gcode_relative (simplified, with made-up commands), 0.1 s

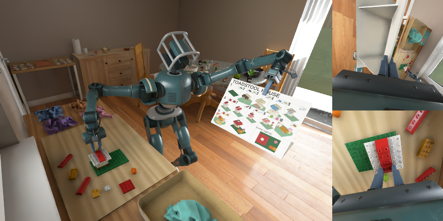R 248 -595 114, 0 0 -100, 21 -98 0, 24. L 541 279 430, 13 -48 -87, 24 -83 50, 3. Base. Camera 1108 -616 828, -77 40 -50, 44 90 3

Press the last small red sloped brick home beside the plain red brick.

T1 G91 G1 X-0.4 Y0.3 Z-4.0 A0.0 B0.0 C0.0 S13.4
T2 G91 G1 X0.0 Y0.0 Z0.0 A0.0 B0.0 C0.0 S0.0
